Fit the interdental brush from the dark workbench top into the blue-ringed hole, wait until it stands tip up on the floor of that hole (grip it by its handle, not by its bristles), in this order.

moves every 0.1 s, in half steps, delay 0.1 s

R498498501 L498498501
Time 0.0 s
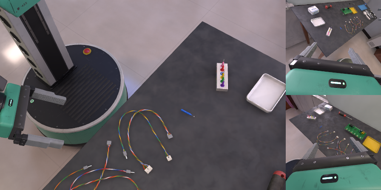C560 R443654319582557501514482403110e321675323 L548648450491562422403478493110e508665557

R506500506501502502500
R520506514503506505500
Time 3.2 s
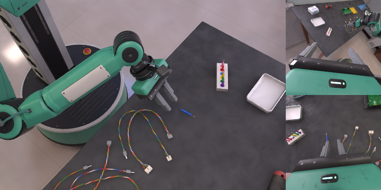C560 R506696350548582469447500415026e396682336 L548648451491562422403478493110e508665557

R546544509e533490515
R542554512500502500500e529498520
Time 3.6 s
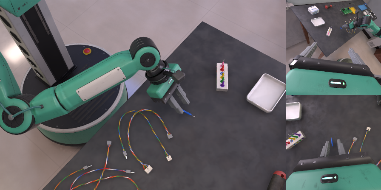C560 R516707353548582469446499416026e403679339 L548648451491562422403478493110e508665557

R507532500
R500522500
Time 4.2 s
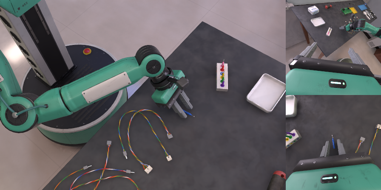C560 R517713353548582469446500416026e403680340 L548648451491562422403478493110e508665557

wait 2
R497502499500500500483
R497500499500500500474
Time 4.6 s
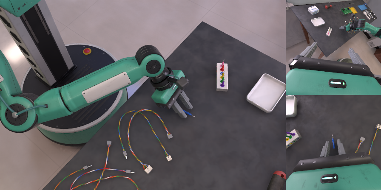C560 R517713353548582468446499416021e403680340 L548648451491562422403478493110e508665557

hold
hold
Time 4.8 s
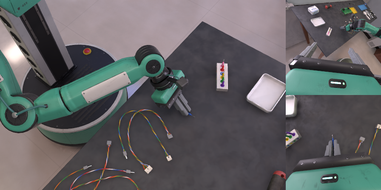C560 R517713353548582468446499416005e403680340 L548648451491562422403478493110e508665557

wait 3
R496494500500502500500
R492488502503508501500
R483478510504530502500e522472498
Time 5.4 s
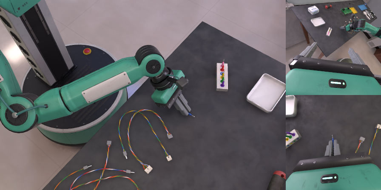C560 R517713353548582468445500417005e403680340 L548648451491562422403478493110e508665557

R469476519506552506500e540446496
R457480526503564505500e544440499
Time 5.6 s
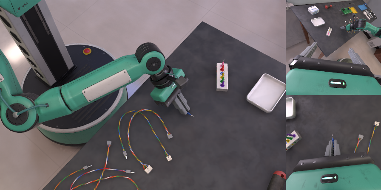C560 R515711354542583463434500425005e407675339 L548648450491562422403478493110e508665557

R448490530502568503500e543446504
R446500531498570501500e542452512
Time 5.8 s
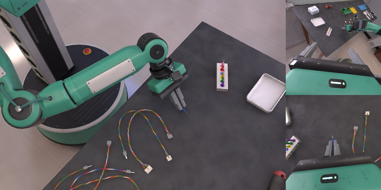C560 R510709357531584456418500442005e411669339 L548648451491562422403478493110e508665557

R452510525496566500500e544456518
R465516519496552500500e538466519
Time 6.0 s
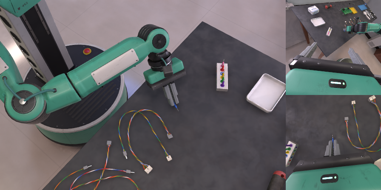C560 R505710360520583448406500465005e415665341 L548648451491562422403478493110e508665557

R479516511497536499500e529476517
R487512506497520499500e518482510
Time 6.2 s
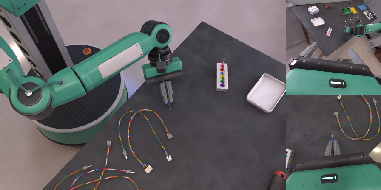C560 R502711362512582445402500478005e417663341 L548648451491562422403478493110e508665557

R494506501e509486504
Re507492503
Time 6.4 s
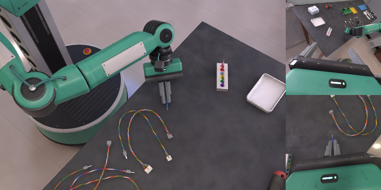C560 R501713362507582443401500487005e419660342 L548648451491562422403478493110e508665557

R498498501502500499515
R498498501502500499511
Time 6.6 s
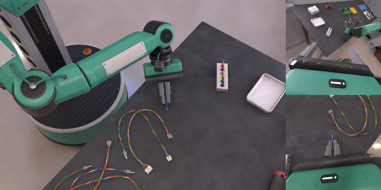C560 R501713362507582443401500487009e419660342 L548648451491562422403478493110e508664557

hold
hold
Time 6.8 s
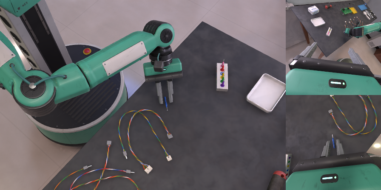C560 R501713362508582443401500487016e419660342 L548648451491562422403478493110e508664557

hold
hold
R497492499510500501510e500484493
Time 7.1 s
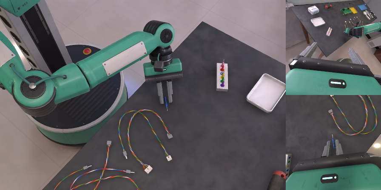C560 R501713362508582443401500487016e419660342 L548648451491562422403478493110e508664557

R497486499523500503500e498472485
R497482499539500506500e484482477
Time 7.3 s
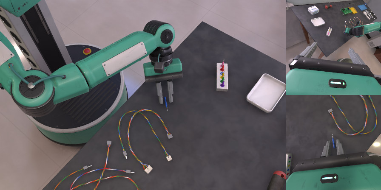C560 R501712362507586449401500487026e418657340 L548648451491562422403478493110e508665557

R497486499554500507500
R499488498561500507500
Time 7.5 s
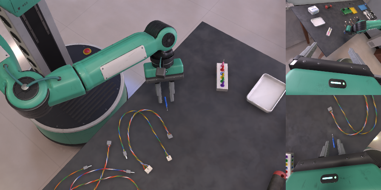C560 R501711362505592461401499487026e417656339 L548648451491562422403478493110e508665557

R497492499564500508500
R497494499564498508500
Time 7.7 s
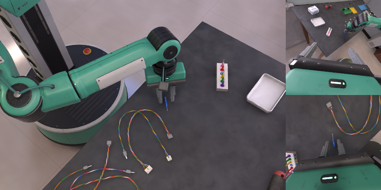C560 R501710362501599489401499487026e413659336 L548648450491562422403478493110e508665557

R497496499562500506500
R497500499564500508500
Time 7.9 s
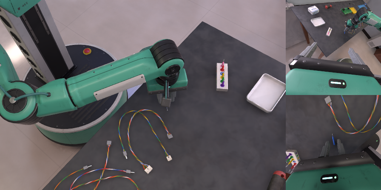C560 R501710362498599512401500486026e411662335 L548648451491562422403478493110e508665557

R498504501561500507500
R498506501558500507500
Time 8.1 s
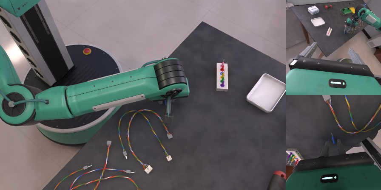C560 R501710362495594534401499486026e411664336 L548648451491562422403478493110e508665557

R497508499554500507500
R497512499533500503500
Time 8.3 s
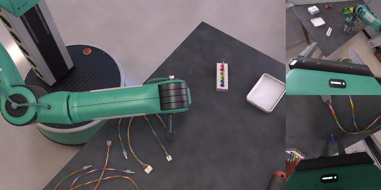C560 R501711362492585552401499486026e412667339 L548648450491562422403478493110e508665557

R498512501
R498508501
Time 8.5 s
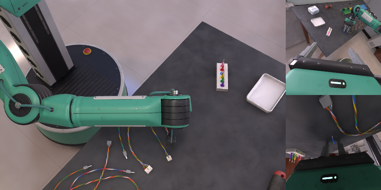C560 R501713362492582557401500486026e412668340 L548648450491562422403478493110e508665557

R497504499
hold
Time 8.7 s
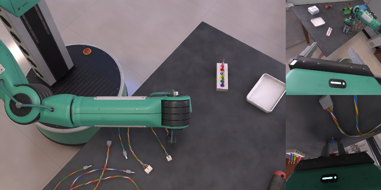C560 R501713362492582557401500486026e412668340 L548648451491562422403478493110e508665557

hold
hold
R497500499
R497502499
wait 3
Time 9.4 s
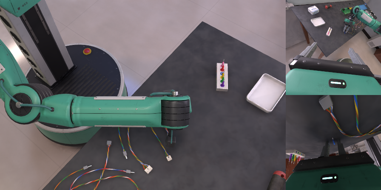C560 R501713362492582557401500486026e412668340 L548648451491562422403478493110e508665557

R497502499500500500483
R497500499500500500474
hold
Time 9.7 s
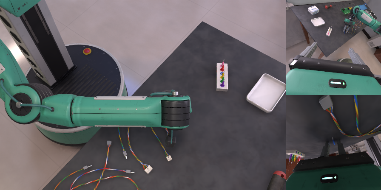C560 R501713362492582557401500486008e413668340 L548648451491562422403478493110e508665557

hold
hold
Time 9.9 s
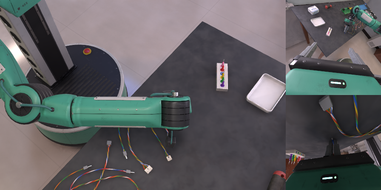C560 R501713362492582557401499486005e413668340 L548648450491562422403478493110e508665557

R497500499
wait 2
R498494501
R498486501498498497500
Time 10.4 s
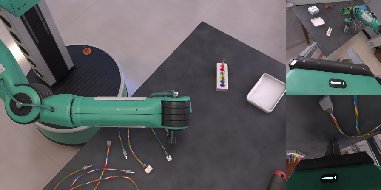C560 R501713362492582557401500486005e413668340 L548648451491562422403478493110e508665557

R500470504495494484500
R505458509493488469500
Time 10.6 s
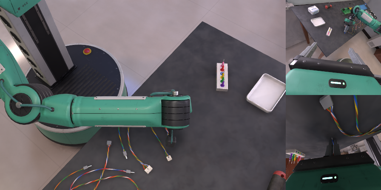C560 R502712362492582556401500486005e412668340 L548648451491562422403478493110e508665557

R512454516487480456500
R520456521482474448500
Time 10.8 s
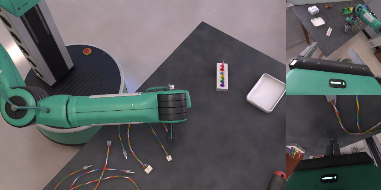C560 R503707363501585553403514480005e408668336 L548648451491562422403478493110e508665557

R526462526479474447500
R531468531476474446500
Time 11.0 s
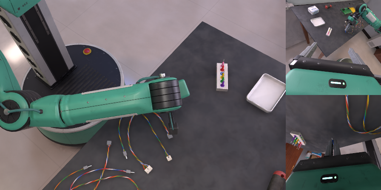C560 R505703366513587547410530469005e405668334 L548648451491562422403478493110e508665557

R534472533470472448500
R538476535467472450500
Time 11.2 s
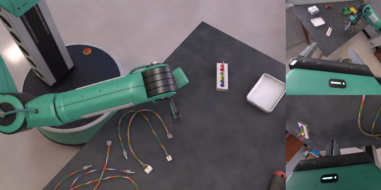C560 R508701368522588543418540460005e404668333 L548648451491562422403478493110e508665557

R542480538466474453500
R545486538463474455500
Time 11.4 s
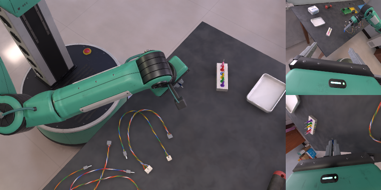C560 R512698372534587535431549446005e404668333 L548648451491562422403478493110e508665557

R546490537459476457500
R546494537456476459500
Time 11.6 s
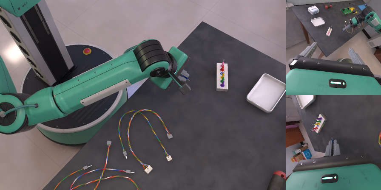C560 R519697377548584525449550430005e405668334 L548648451491562422403478493110e508665557

R544498534454478460500
R543502532452478464500
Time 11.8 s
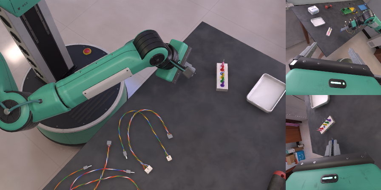C560 R524696381558579517462545419005e407668335 L548648451491562422403478493110e508665557

R543506528449480466500
R540508523448482469500
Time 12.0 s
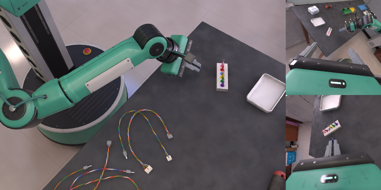C560 R527697383565575510472537411005e408668336 L548648451491562422403478493110e508665557

R531508516453486473500
R524508509458490477500
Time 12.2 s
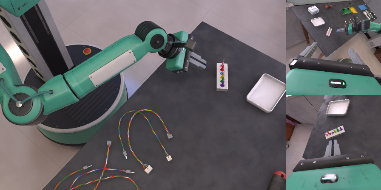C560 R532698386573568501482522404005e411668339 L548648451491562422403478493110e508665557

R519508505470492486500
R513508502483496492500
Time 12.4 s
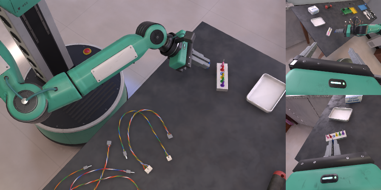C560 R536699387580560493488505401005e413670341 L548648451491562422403478493110e508665557

hold
R498500501497500499500
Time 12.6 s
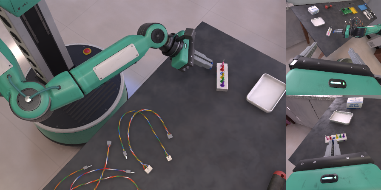C560 R537700387581558491489500401005e413670342 L548648451491562422403478493110e508665557

hold
hold
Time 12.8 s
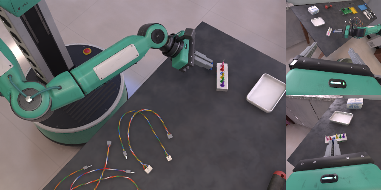C560 R537700387581557491489500401005e413670342 L548648451491562422403478493110e508665557

hold
R506504499
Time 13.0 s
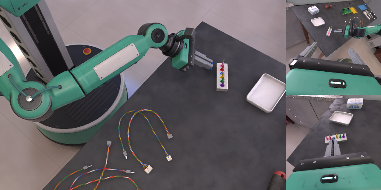C560 R537700387581558491489499401005e414670342 L548648451491562422403478493110e508665557

R516512495
R529516494
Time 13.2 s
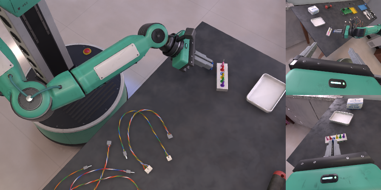C560 R538701387581558491489500401005e415670343 L548648451491562422403478493110e508665557

R535516492
R533510496
